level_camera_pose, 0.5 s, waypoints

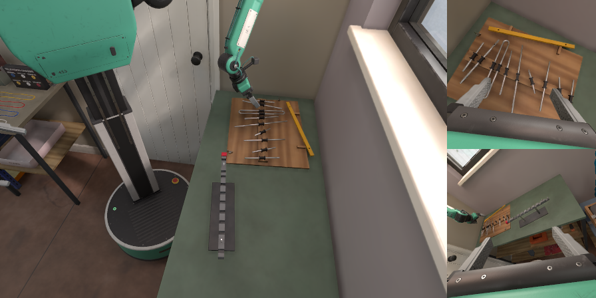R -474 437 355, 87 47 14, -8 41 -91, 110. L 139 695 914, 55 83 8, 15 0 -99, 110. Base. Camera 908, 0 76 65, 100 -1 0
R382609339587547514492541409110 L535674479555583508515500401110 B500500500

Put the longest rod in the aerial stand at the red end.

L535687479555583508515500401057
